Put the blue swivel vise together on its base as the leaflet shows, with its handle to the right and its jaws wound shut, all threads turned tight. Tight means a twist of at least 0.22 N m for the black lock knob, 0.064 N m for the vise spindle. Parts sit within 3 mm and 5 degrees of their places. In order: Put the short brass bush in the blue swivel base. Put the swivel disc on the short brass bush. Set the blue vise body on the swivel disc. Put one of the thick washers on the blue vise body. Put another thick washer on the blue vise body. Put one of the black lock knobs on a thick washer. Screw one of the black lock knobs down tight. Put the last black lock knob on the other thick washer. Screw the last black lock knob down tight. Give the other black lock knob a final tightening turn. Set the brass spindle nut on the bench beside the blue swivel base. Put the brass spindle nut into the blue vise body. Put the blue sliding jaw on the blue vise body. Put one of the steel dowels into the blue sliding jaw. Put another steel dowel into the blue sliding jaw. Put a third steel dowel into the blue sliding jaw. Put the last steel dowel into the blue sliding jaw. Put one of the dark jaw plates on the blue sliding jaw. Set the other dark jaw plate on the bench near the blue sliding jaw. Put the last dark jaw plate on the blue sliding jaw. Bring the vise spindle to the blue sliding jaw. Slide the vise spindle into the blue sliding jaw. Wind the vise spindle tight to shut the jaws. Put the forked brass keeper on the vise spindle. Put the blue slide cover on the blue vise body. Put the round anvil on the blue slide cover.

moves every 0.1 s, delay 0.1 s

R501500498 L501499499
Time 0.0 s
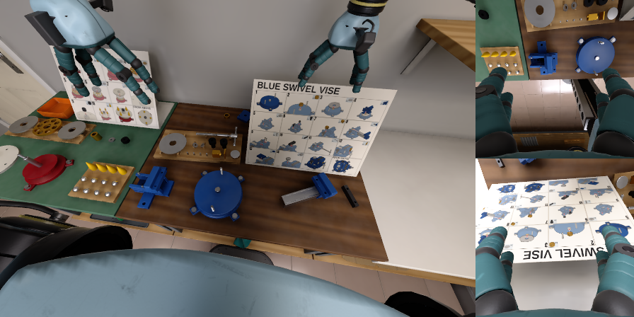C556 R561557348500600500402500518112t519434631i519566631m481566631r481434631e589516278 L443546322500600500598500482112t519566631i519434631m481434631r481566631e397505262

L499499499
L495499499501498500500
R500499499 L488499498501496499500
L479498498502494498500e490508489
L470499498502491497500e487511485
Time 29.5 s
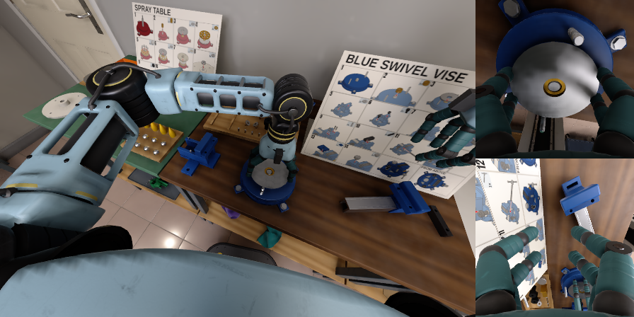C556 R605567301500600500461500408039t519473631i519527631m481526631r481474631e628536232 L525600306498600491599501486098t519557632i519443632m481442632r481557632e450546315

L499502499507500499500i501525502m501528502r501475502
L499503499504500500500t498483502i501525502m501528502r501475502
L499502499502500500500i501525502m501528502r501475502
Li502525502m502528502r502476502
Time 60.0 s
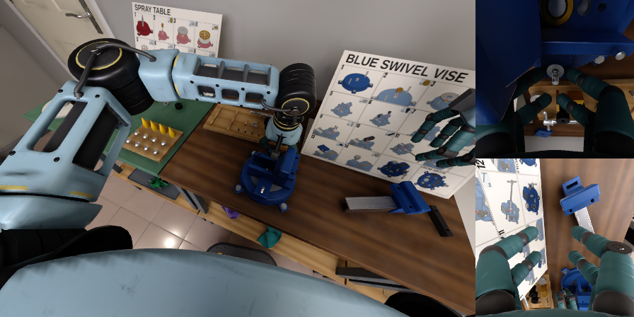C556 R605567301500600500461500408039t519473631i519527631m481526631r481474631e628536232 L533596324510597521408501539024t518521631i519480631m481489628r481510628e451538314

Lm500493502r500508502
L498494499t500499500i500497499m500495501
L498485499i500498500r500503501
L496476506502503497500i500499500
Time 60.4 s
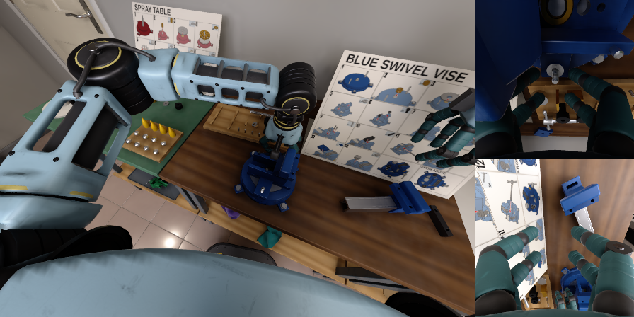C556 R605567301500600500461500408039t519473631i519527631m481526631r481474631e628536232 L533594324510597521408501539033t518524631i519474631m481478631r481522631e451537314

L492469516503507492500i500502500
L487473529505512486500t500495500i500510500m500504500r500495500
L483486541506517480500r500495500e447512499
L480499548509519477500i500505500r500495500
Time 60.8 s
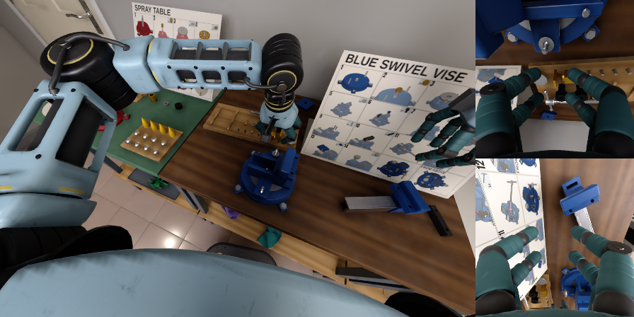C556 R605567301500600500461500408039t519473631i519527631m481526631r481474631e628536233 L531585332524594523413510548027t518521631i519478631m481478631r481521631e443536314

L479505551511520476500t500496500i500504500m500504500r500496500
L480507549513519477500t500498499i500503499r500497499
L481507547514517478500t500495499i500509498m500508498r500492498
L483509539513513481500t500499500i500502500m500501500r500498500
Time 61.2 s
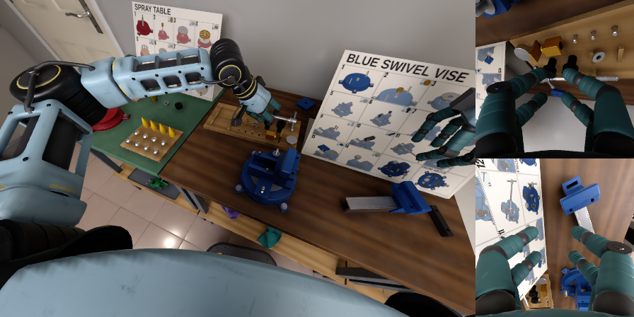C556 R605567301500600500461500408039t519473631i519527631m481526631r481474631e629536232 L525586350555580525433525570017t518517630i519483631m481483631r481516631e424545312

L487513527509508487500t500497499i500505498m500505498r500494498
L493513514506504493500t500501501i500497501m500498501r500503501
L497508505
L499503500501500499500
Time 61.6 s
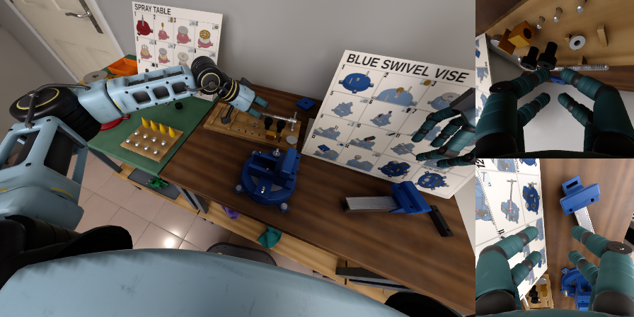C556 R605567301500600500461500408039t519473631i519527631m481526631r481474631e629536232 L521590359569568526445526579012t518515630i519487630m481486630r481513630e416554308

hold
L499500499
hold
Re500495500 L499503499e501498500
L499509499
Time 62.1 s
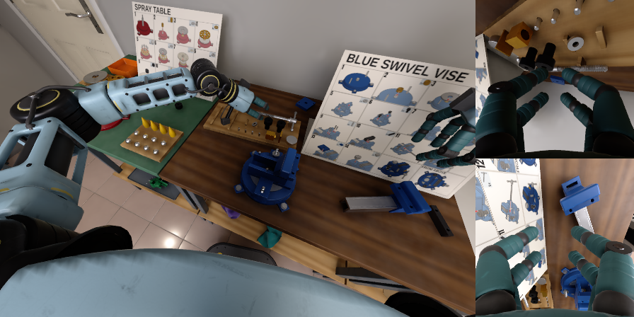C556 R605567301500600500461500408039t519473631i519527631m481526631r481474631e629536232 L521590359569567527445526579015t518516631i519484631m481484631r481516631e415554308

L498515499
L498519500
L498517500
L498513499
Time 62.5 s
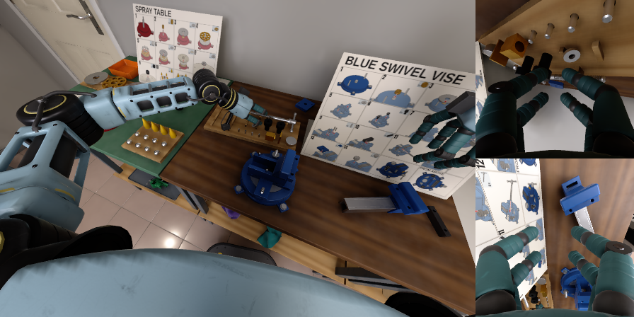C556 R605568301500600500461500408039t519473631i519527631m481526631r481474631e629536232 L521597359569567527445526579015t518516631i519484631m481484631r481516631e415557308

L498508499
L499505499
L500503499
L501501499
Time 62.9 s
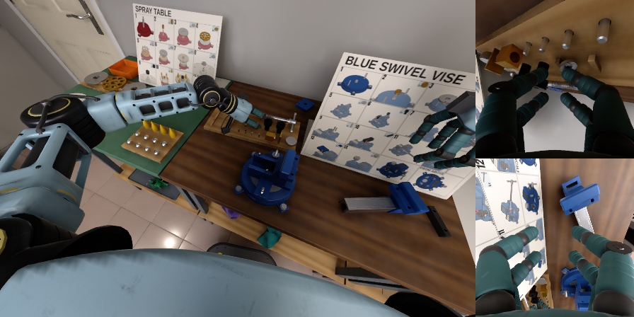C556 R605568301500600500461500408039t519473631i519527631m481526631r481474631e629536232 L521600359569567527445526579015t518516631i519484631m481484631r481516631e415558308

L502499498
L502498498
L502498498
L502498498
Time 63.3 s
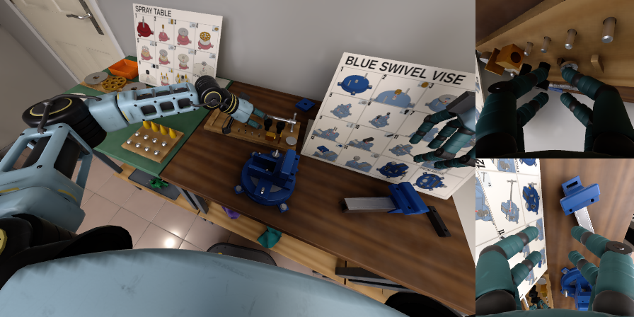C556 R605568301500600500461500408039t519473631i519527631m481526631r481474631e629536232 L521600359569567527444526579015t518516631i519484631m481484631r481516631e416558308

L502499498
L502499498
L502499498
L503499498
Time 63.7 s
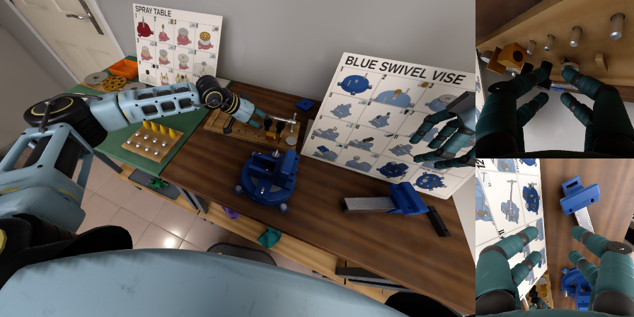C556 R605568301500600500461500408039t519473631i519527631m481526631r481474631e629536232 L522600359569567527444526579015t518516631i519484631m481484631r481516631e416558308

L503499498
L502500498
L501500498
hold
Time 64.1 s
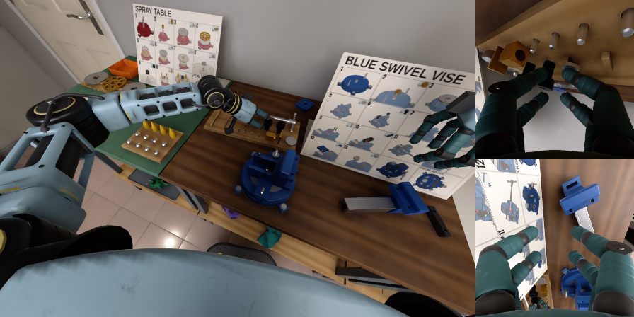C556 R605568301500600500461500408039t519473631i519527631m481526631r481474631e629536232 L524600359569567527444526579015t518516631i519484631m481484631r481516631e417558309

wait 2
Lt501500500
L499499499
L499498499
L499496499t500501500
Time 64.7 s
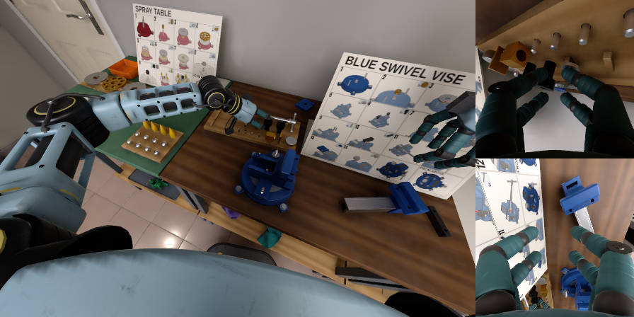C556 R605568301500600500461500408039t519473631i519527631m481526631r481474631e629536232 L524600358569567527444526579015t519516631i519484631m481484631r481516631e417558309

L499495499
L499491499500500499500
L499486499
L500481500
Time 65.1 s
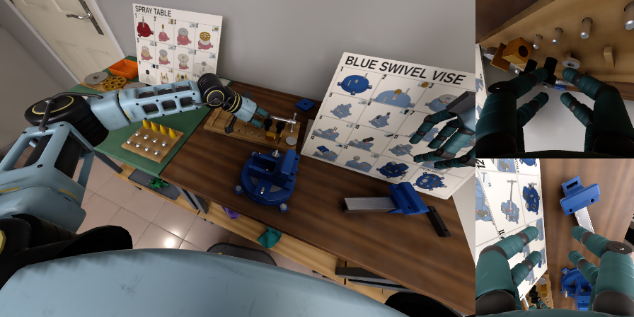C556 R605568301500600500461500408039t519473631i519527631m481526631r481474631e629536232 L524598358569567527445526579016t519517631i519484631m481484631r481516631e417558309

L500480500
L500484499
L499491499
hold
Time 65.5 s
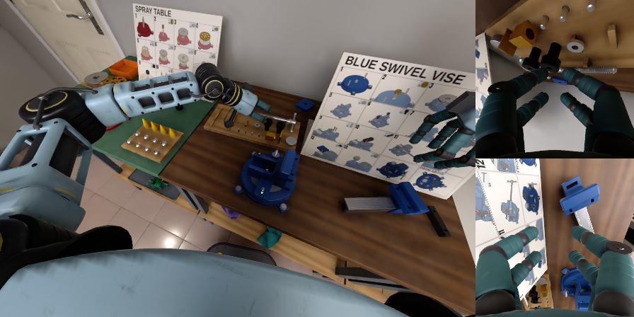C556 R605568301500600500461500408039t519473631i519527631m481526631r481474631e629536232 L524592358570567527445526579016t519517631i519484631m481484631r481516631e417556309

L499498499
hold
hold
R491501504500498500500t500502500i500497500m500498500r500502500 L497491498500500501500
R481503511500496501500t500506499i500490498m500491498r500509498 L491482497499500502500
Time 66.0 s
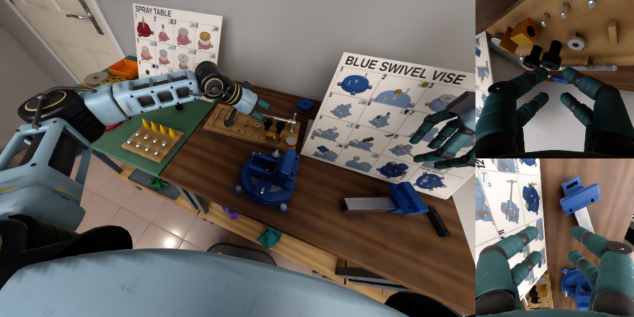C556 R605568301500600500461500408039t519473631i519527631m481526631r481474631e629536232 L524591358569567527445526579016t519517631i519484631m481484631r481516631e417555309

R467506520499493502500t500502499i500497499m500497499r500503499 L476479493498500506500
R457509527499491502500t500507498i500490497m500490497r500510497 L459482489496500510500
R450511531500489503500t500501500i500498500m500499500r500501500 L447485485495500513500e472483484
R446512533500488503500t500506499i500491498m500492498r500508498 L441486484494501514500e472482482
